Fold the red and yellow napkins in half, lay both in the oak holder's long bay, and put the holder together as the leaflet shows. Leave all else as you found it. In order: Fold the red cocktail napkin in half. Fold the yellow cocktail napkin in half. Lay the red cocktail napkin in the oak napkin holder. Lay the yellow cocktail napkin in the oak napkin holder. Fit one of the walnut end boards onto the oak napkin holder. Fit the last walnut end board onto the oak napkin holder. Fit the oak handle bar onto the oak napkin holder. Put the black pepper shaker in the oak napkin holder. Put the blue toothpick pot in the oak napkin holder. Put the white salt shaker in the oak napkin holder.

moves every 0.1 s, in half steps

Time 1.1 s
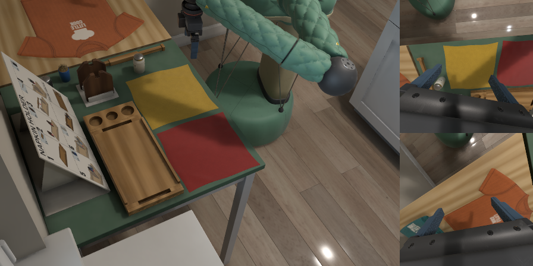C551 R437739654500600500518500402110e437698780 L505737536500600500518500402110e616718489

R502498503 L501496502
B500502501
B499506502
B498511504
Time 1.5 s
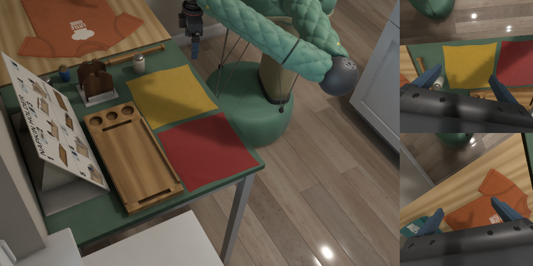C551 R438739653500600500519500402110e437698778 L506737534500600500519500402110e617718488

R503496498 B497517506
B497523509
L503498501 B496529511
B495535513
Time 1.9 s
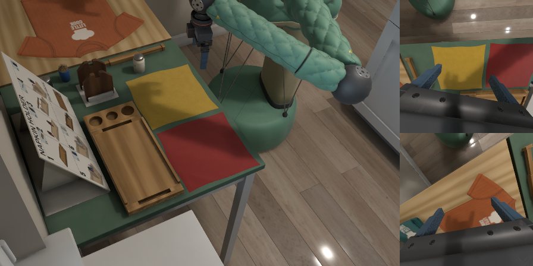C551 R442739638500600500521500402110e438698765 L514737521500600500521500402110e625719480

B494539514
B493543516
B492548519
B492551520
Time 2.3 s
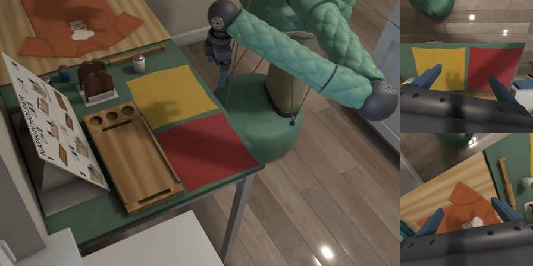C551 R451739613500600500526500403110e441698742 L528737501500600500526500403110e640718465

B492554520
B492556521
B491558522
B490559522
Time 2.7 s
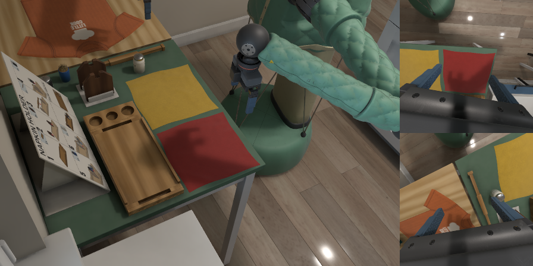C551 R464739583500600500532500405110e445698710 L547737475500600500532500405110e661718447

B491558522
B491559523
B491557522
B491556521
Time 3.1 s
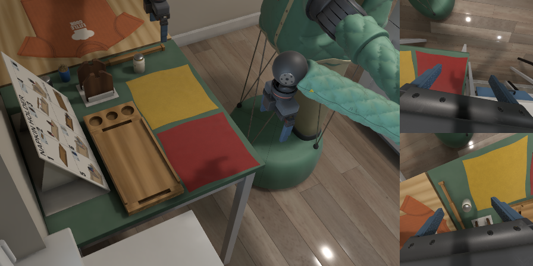C551 R477739556500600500537500407110e452698679 L566737453500600500537500407110e684718429

B491554520
B492549519
B493547518
B494543516
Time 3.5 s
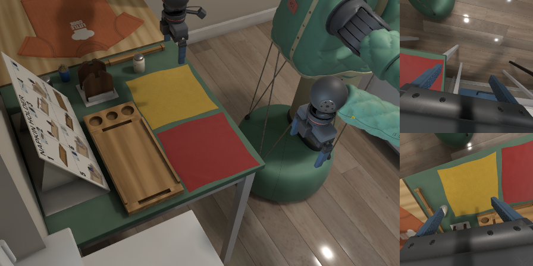C551 R493738527500600500543500410110e460698651 L589737429500600500543500410110e705718414

B494538514
B495533512
B496528511
B497523509
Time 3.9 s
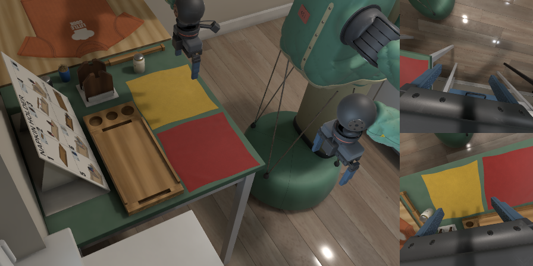C551 R503739511500600500546500411110e466698633 L602737417500600500546500411110e720718405

B497517507
B498510503
hold
hold
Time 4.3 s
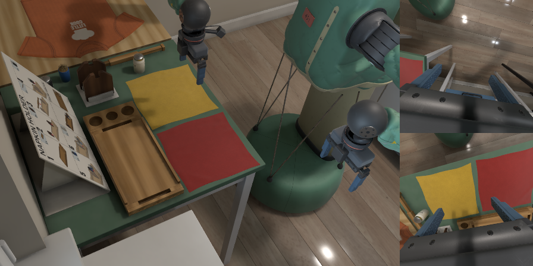C551 R506739507500600500547500411110e469698627 L605737413500600500547500411110e725718401

hold
hold
hold
hold
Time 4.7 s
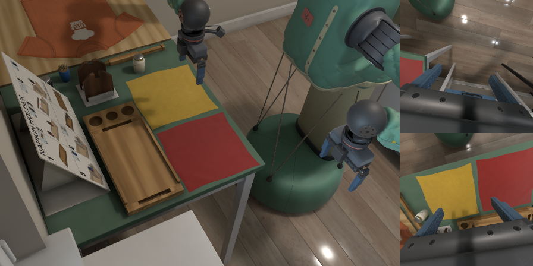C551 R506739507500600500546500411110e469698626 L605737413500600500547500412110e725718402

hold
hold
hold
hold
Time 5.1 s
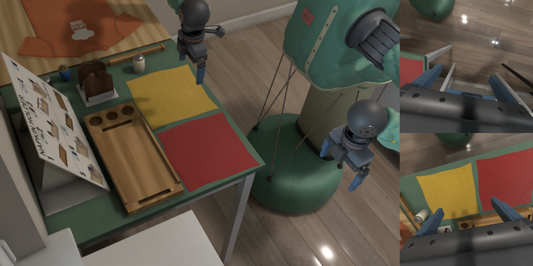C551 R506739507500600500546500411110e469698626 L605737413500600500547500411110e725718402

hold
L501498502
hold
L501498502500502500500
hold
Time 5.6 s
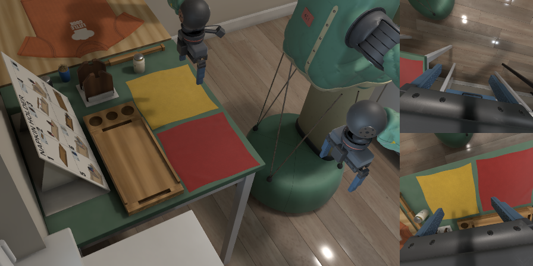C551 R506739507500600500546500411110e469698626 L605737413500600500546500411110e725718402

L501498502500502500500
L501498502501504502500
hold
L499498503500504500500e492504496
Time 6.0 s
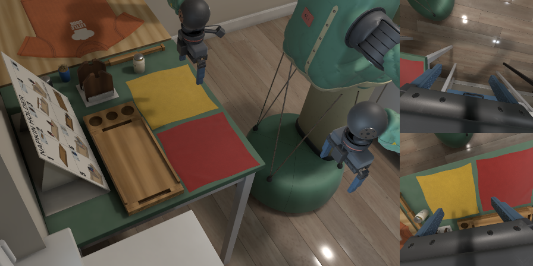C551 R506739507500600500546500411110e469698626 L605737413500600501544501410110e726719402

L499500503500504500500
L499500503501504502500
L501500502501504502500
L501500502501506502500
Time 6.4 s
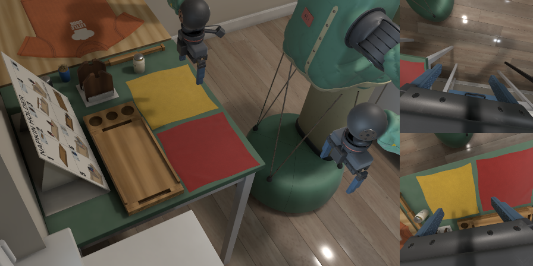C551 R506739507500600500546500411110e469698626 L605738413499600502541502409110e726720402

L499500503501506502500e493506497
L499500503501506502500e491506497
L498500501500506500500e489504495
L498502501502506499500e494504495
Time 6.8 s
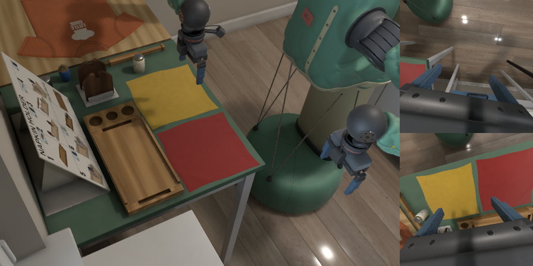C551 R506739507500600500546500411110e469698626 L605739413499600502537503407110e725722402

L497502502503508501500e489504495
L498502504501508502500
L498500504501508502500
L498502504501508502500e495508496
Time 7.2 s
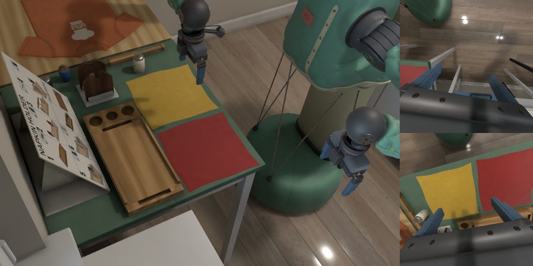C551 R506739507500600500546500411110e469698626 L604740413498600504531505405110e724724402

L495502503501510502500e489506495
L494502502502510503500
L495504503502510503500e493502497
L495504503501510502500e487510495
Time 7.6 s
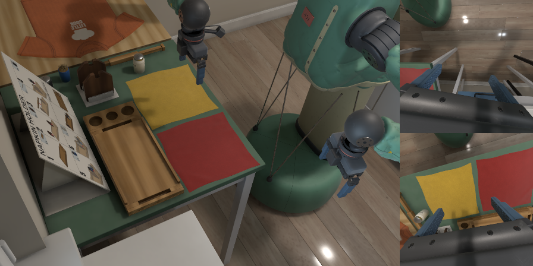C551 R506739507500600500546500411110e469698626 L603742413497600506525506403110e724727402

L493502504501510502500
L492502503502512503500e489504495
L493506504504512502500e489506495
L492504506501512502500e486506493
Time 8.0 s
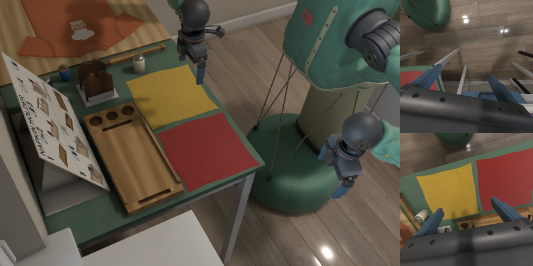C551 R506739507500600500546500411110e469699626 L601743413496600508516509402110e722730401

L490500507501512502500e483502492
L490502507502512503500e484504494
L489502505502514503500e488502493
L488504508501514502500e487502492
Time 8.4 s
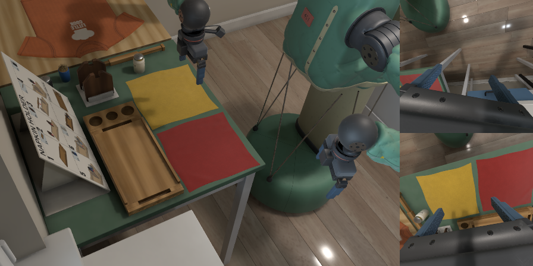C551 R506739507500600500546500411110e469698626 L598744414495599510507510401110e719733400

L487502509501514502500e482502491
L486502507502514503500e483502492
L486502507502514503500e483502492
L487502509501516504500e481498494
